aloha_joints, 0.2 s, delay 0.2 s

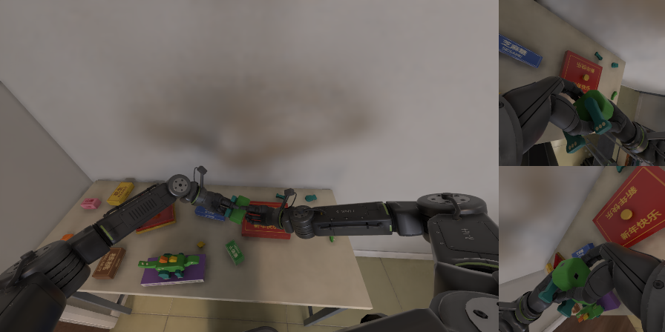R joints 55 56 -98 114 -21 -17 -134, 473 -74 214, 34 94 6, 52 -13 -85, 43, tips 13 8 104, 20 63 105, 4 64 104, -8 29 85, -19 36 84. L joints 54 26 -72 79 105 -56 72, 480 -50 218, -54 -83 -15, -49 17 85, 45, tips 13 -11 104, 20 -69 106, 5 -69 105, -8 -34 54, -18 -33 49. Torso joints 921. Base. Camera 135 -18 745, 70 -15 -70, -21 -98 0
[0.940, 0.457, -1.263, 1.371, 1.832, -0.982, 1.252, 0.55, 0.013, -0.011, 0.104, 0.020, -0.069, 0.106, 0.005, -0.069, 0.105, -0.008, -0.034, 0.054, -0.018, -0.033, 0.049, 0.955, 0.982, -1.711, 1.988, -0.366, -0.292, -2.331, 0.53, 0.013, 0.008, 0.104, 0.020, 0.063, 0.105, 0.004, 0.064, 0.104, -0.008, 0.029, 0.085, -0.019, 0.036, 0.084, 0.921, 0.000, 0.000, 0.000]

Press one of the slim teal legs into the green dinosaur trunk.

[0.940, 0.457, -1.263, 1.371, 1.833, -0.982, 1.251, 0.36, 0.017, -0.054, 0.088, 0.018, -0.045, 0.100, 0.005, -0.045, 0.098, -0.008, -0.034, 0.051, -0.017, -0.033, 0.046, 0.954, 0.982, -1.710, 1.988, -0.367, -0.291, -2.331, 0.35, 0.016, 0.052, 0.090, 0.018, 0.042, 0.099, 0.004, 0.043, 0.097, -0.008, 0.029, 0.085, -0.018, 0.036, 0.084, 0.921, 0.000, 0.000, 0.000]
